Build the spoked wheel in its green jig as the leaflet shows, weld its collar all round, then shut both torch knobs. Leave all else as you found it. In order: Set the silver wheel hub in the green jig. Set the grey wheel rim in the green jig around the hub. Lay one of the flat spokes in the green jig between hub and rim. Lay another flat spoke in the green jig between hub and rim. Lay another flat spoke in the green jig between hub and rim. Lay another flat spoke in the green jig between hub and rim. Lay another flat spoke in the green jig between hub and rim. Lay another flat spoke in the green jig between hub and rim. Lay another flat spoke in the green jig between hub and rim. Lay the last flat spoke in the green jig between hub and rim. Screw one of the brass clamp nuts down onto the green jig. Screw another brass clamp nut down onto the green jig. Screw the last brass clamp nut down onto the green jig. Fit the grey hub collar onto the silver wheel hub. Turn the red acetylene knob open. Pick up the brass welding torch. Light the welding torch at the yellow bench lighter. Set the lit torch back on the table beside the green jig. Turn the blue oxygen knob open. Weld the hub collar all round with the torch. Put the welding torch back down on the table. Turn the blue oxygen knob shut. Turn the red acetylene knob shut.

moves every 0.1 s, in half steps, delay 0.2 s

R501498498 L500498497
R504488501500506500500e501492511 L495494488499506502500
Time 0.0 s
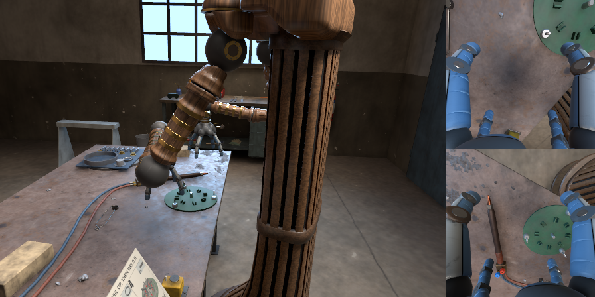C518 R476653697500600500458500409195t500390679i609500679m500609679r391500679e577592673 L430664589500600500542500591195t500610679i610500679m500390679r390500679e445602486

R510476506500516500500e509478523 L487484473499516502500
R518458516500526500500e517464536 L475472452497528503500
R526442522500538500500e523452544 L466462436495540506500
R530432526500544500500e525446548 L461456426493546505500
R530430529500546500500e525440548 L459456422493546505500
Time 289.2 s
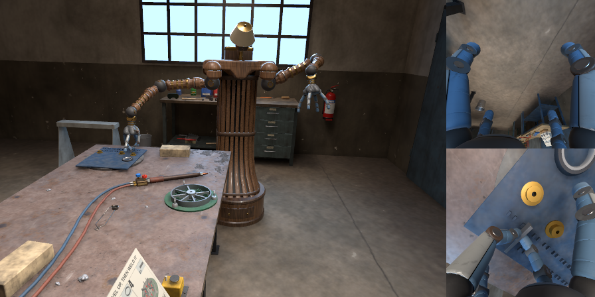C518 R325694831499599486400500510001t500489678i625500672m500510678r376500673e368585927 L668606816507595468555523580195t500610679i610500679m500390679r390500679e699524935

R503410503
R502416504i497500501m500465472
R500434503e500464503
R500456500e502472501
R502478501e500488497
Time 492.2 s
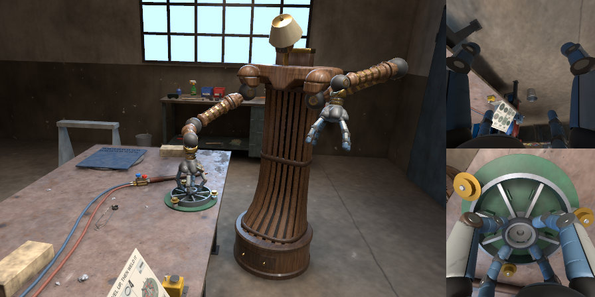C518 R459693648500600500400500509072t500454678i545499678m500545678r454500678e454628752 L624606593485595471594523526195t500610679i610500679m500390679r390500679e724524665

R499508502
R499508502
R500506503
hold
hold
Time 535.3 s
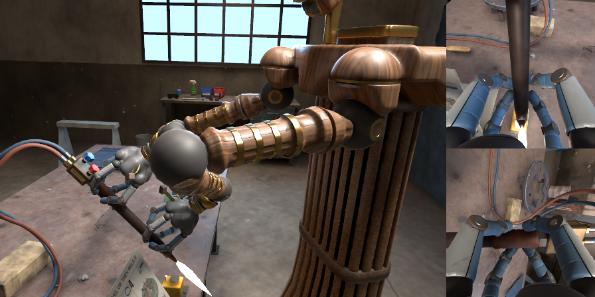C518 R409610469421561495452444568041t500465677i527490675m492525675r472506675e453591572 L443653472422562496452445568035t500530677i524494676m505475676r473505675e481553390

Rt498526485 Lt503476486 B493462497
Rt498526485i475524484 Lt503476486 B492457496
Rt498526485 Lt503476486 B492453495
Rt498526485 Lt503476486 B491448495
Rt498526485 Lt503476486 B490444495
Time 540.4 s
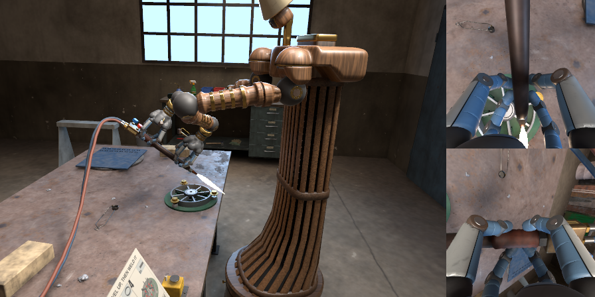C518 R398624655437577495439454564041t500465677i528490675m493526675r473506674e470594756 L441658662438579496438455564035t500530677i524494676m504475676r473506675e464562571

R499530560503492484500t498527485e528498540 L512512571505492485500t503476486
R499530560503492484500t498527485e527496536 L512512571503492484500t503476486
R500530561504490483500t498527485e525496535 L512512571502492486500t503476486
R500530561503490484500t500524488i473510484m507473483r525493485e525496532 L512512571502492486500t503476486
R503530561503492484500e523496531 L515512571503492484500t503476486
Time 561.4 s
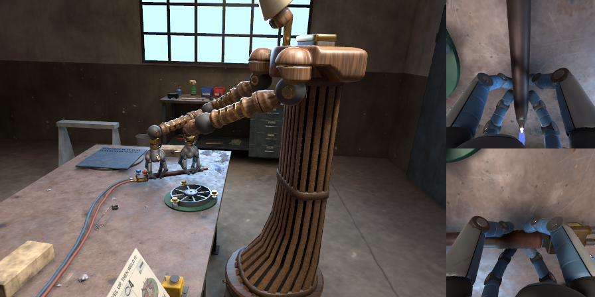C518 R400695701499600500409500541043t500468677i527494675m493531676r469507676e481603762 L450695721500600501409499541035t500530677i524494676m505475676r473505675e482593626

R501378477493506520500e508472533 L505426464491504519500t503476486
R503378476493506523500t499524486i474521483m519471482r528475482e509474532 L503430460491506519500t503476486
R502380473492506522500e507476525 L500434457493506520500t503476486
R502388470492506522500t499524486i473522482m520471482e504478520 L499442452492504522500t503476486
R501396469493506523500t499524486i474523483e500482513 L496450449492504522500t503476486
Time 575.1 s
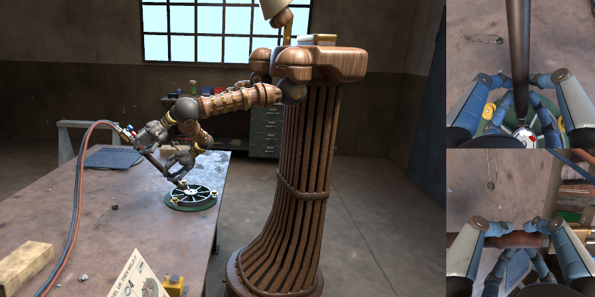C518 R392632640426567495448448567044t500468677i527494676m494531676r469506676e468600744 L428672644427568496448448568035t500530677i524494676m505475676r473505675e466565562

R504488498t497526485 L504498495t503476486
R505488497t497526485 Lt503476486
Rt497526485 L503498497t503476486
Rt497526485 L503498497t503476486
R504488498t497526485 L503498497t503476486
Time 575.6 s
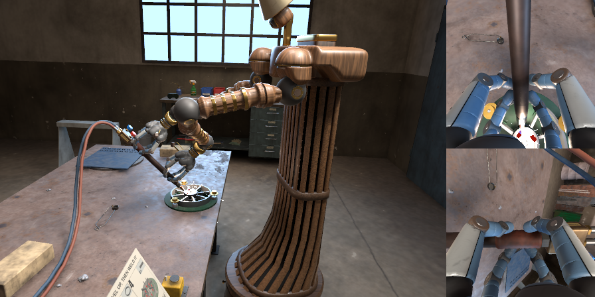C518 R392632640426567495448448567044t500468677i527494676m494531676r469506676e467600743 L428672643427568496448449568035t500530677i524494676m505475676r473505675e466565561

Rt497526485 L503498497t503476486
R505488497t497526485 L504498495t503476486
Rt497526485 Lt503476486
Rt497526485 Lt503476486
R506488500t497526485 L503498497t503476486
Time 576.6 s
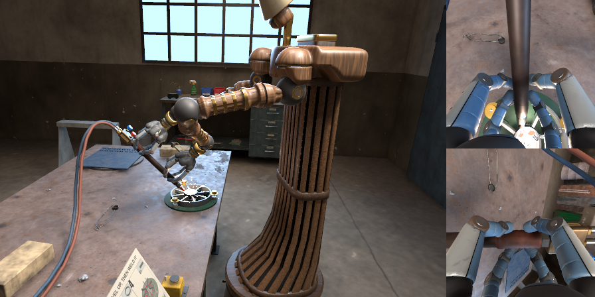C518 R392632639426567495448448567044t500468677i527494676m494531676r469506676e467600742 L428672642427568496448449568035t500530677i524494676m505475676r473505675e466565560

Rt497526485 Lt503476486
R505488497t497526485 L504498495t503476486
Rt497526485 Lt503476486
Rt497526485 L504498495t503476486
R506490500t497526484 Lt503476486
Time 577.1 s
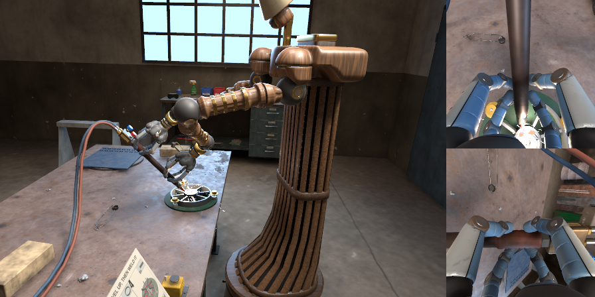C518 R393632638426567495448448567044t500468677i527494676m494531676r469506676e467600742 L429672641427568496448448568035t500530677i524494676m505475676r473505675e466565560

R507490498t497526485m525471481 L505498497t503476486
R507488498t497526485 L505498497t503476486
R507488498t497526485e494492498 L504498495t503476486
Rt497526485e494492498 L504498495t503476486
R504490498t497526484 Lt503476486
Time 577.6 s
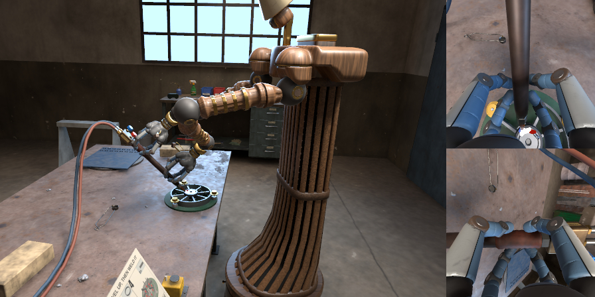C518 R393632637426567495448448567044t500468677i527494676m494531676r469506676e467601741 L429672641427568496448448568035t500530677i524494676m505475676r473505675e466565559

R506490500t497526485 L505498497t503476486
R507490498t497526485 L505498497t503476486
Rt497526485 L505498497t503476486
Rt497526485 L504498495t503476486
R506490500t497526485 L504498495t503476486
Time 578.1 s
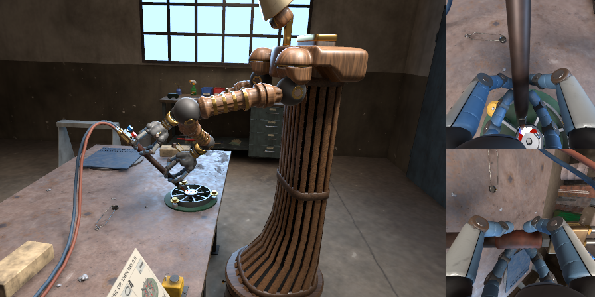C518 R393632637426567495448447567044t500468677i527494676m494531676r469506676e466600741 L430672640427568496448448568035t500530677i524494676m505475676r473505675e466565559

R507490498t497526485 L505498497t503476486
R507490498t497526485 L505498497t503476486
R507490498t497526485 L505498497t503476486
Rt497526485 L505498497t503476486
R507490498t497526485 L505498497t503476486
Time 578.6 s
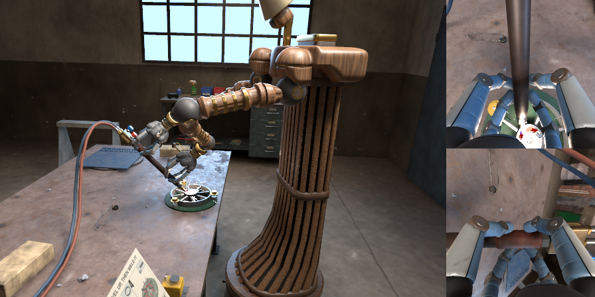C518 R394631636426567495448447567044t500468677i527494676m494531676r469506676e466600740 L430672640427568496448448568035t500530677i524494676m505475676r473505675e467565558

Rt497526485 L505498497t503476486
R507490498t497526485 L505498497t503476486
Rt497526485 L505500497t503476486
R507490498t497526485 L505500497t503476486
Rt497526484 L505498497t503476486
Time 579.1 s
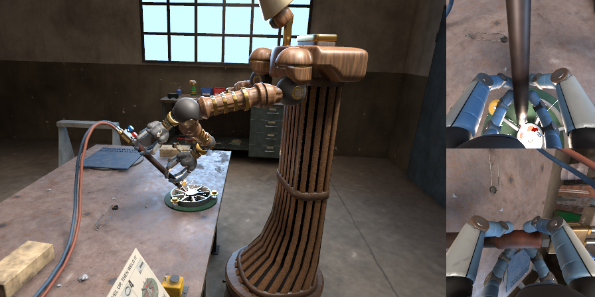C518 R394631636426567495448447567044t500468677i527494676m494531676r469506676e466601740 L431671639427568496448448568035t500530677i524494676m505475676r473505675e467565558

R508490499t497526484 L507498498t503476486
Rt497526485 L507498498t503476486
Rt497526485 Lt503476486
R507490498t497526485 L505498497t503476486
Rt497526485 Lt503476486
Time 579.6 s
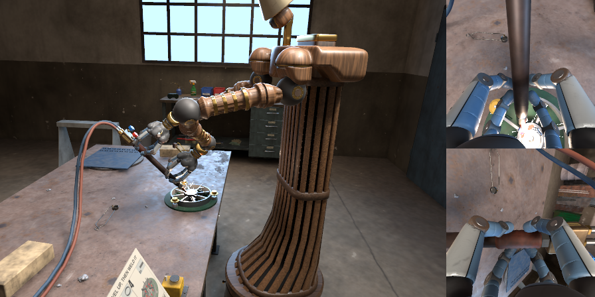C518 R395631636426567495448447567044t500468677i527494676m494531676r469506676e466601740 L431672639427568496448448568035t500530677i524494676m505475676r473505675e467565558

R507490498t497526485 L505498497t503476486
Rt497526485 L505498497t503476486
R507490498t497526485 Lt503476486
Rt497526485 L504500498t503476486
Rt497526485 Lt503476486
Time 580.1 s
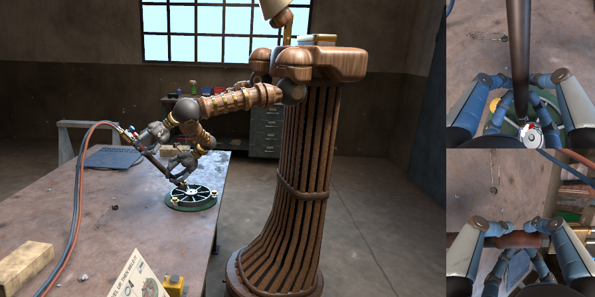C518 R395631635426567495448447567044t500468677i527494676m494531676r469506676e466601740 L432671639427568496448448568035t500530677i524494676m505475676r473505675e467565558

Rt497526484 Lt503476486
R504490501t497526484 Lt503476486
Rt497526485 L504498498t503476486
R506490500t497526485 L507498498t503476486
R508490499t497526485 Lt503476486
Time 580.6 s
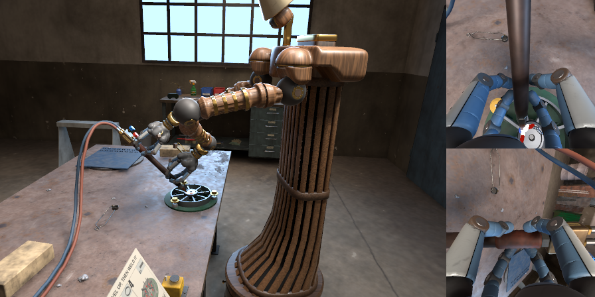C518 R396631635426567495448447567044t500468677i527494676m494531676r469506676e466601740 L432672639427568496448448568035t500530677i524494676m505475676r473505675e467565558

Rt497526485e496492499 Lt503476486
R506490500t497526485 L505498497t503476486
R506490500t497526484 L505498497t503476486
R508490499t497526484 Lt503476486
Rt497526485 L507498498t503476486
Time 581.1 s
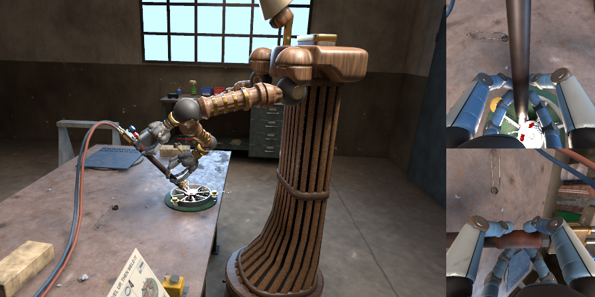C518 R396631635426567495448447567044t500468677i527494676m494531676r469506676e466601740 L432671639427568496448448568035t500530677i524494676m505475676r473505675e467565558

R507490498t497526485 Lt503476486
R507490498t497526485 Lt503476486
R507490501t497526485 L505498497t503476486
R507490501t497526485 L507498498t503476486
R508490499t497526484 Lt503476486
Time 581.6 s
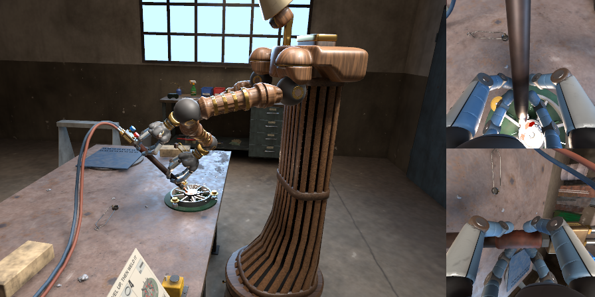C518 R397631635426567495448447567044t500468677i527493676m494531676r469506676e466601740 L433671638427568496448448568035t500530677i524494676m505475676r473505675e467565557

Rt497526484 L506498500t503476486
Rt497526485 L507498498t503476486
R507490501t497526485 Lt503476486
R507490501t497526485 Lt503476486
R507490501t497526485 L507500498t503476486
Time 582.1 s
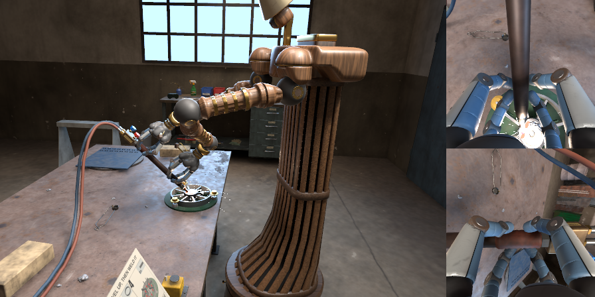C518 R398631635426567495448447567044t500468677i527493676m494531676r469506676e466601739 L434671638427568496448448568035t500530677i524494676m505475676r473505675e467565557

Rt497526485 Lt503476486
R507490501t497526485 L507498498t503476486
R507490501t497526485 Lt503476486
Rt497526485 L506498500t503476486
R506492500t497526485 L506498500t503476486
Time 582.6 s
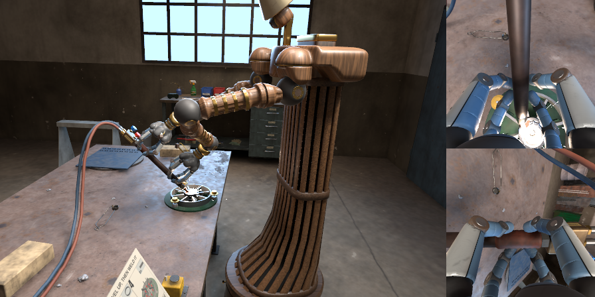C518 R398631635426567495448447567044t500468677i527494676m494531676r469506676e467601740 L434672638427568496448448568035t500530677i524494676m505475676r473505675e467565557

R507492501t497526485 Lt503476486
R508490499t497526485 L507500498t503476486
Rt497526485 L507498498t503476486
R507490501t497526485 L506498500t503476486
R507490501t497526485 L506498500t503476486
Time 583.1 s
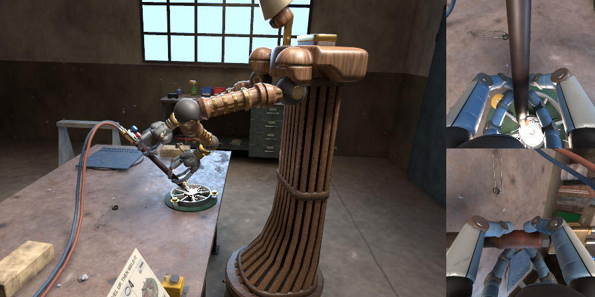C518 R399631635426567495448447567044t500468677i527494676m494531676r469506676e467602740 L435672638427568496448448568035t500530677i524494676m505475676r473505675e467566557

Rt497526485 Lt503476486
R507492501t497526485 L506498500t503476486
Rt497526485 L506500500t503476486
R507490501t497526485 L506500500t503476486
R507490501t497526485e494492500 L506498500t503476486
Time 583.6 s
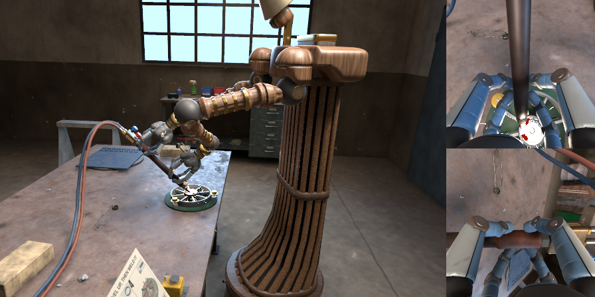C518 R400631635426567495448447567044t500468677i527494676m494531676r469506676e467602740 L436671638427568496448448568035t500530677i524494676m505475676r473505675e467566558

R507490501t497526485e494492500 L507498501t503476486
R507490501t497526485e497496500 Lt503476486
R507490501t497526485e497496500 L506498500t503476486
R507490501t497526485 L506498500t503476486
R507490501t497526485 L506498500t503476486
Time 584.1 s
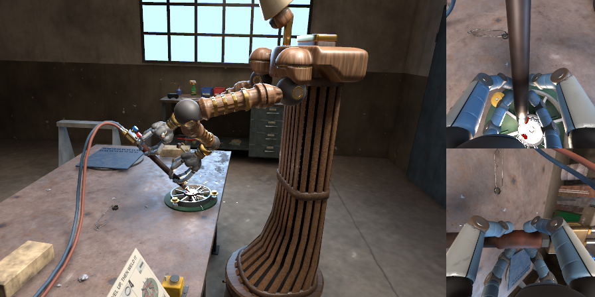C518 R400631635426567495448447567044t500468677i527493676m494531676r469506676e467602740 L436672639427568496448448568035t500530677i524494676m505475676r473505675e467566558

R507490501t497526485 L506498500t503476486
Rt497526485 L506500500t503476486
R506492502t497526485 L506500500t503476486
R507490504t497526485 L506498500t503476486
Rt497526485 L506498500t503476486
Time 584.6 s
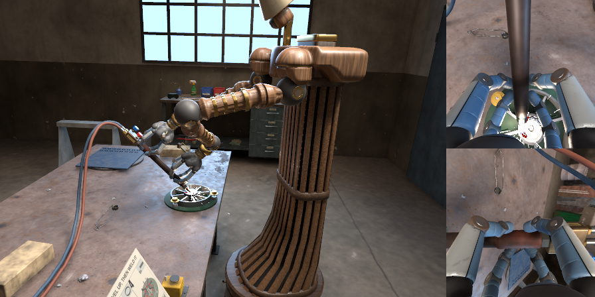C518 R401631635426567495448447567044t500468677i527493676m494531676r469506676e467602740 L437672639427568496448448568035t500530677i524494676m505475676r473505675e467566558

R507490501t497526485 L506498500t503476486
R507492501t497526485 L507500498t503476486
Rt497526485 L506500500t503476486
R506490502t497526485 L506498500t503476486
R506490502t497526485 L506498500t503476486
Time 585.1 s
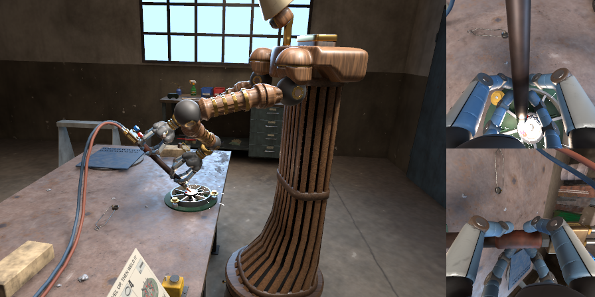C518 R402631636426567495448447567044t500468677i527493676m494531676r469506676e467602741 L438672639427568496448448568035t500530677i524494676m505475676r473505675e467567558

R507490501t497526485 L506498500t503476486
R507490501t497526485 L506500500t503476486
R507490501t497526485 L506500500t503476486
R506492502t497526485 L506498500t503476486
R506492502t497526485r529475481 L506498500t503476486
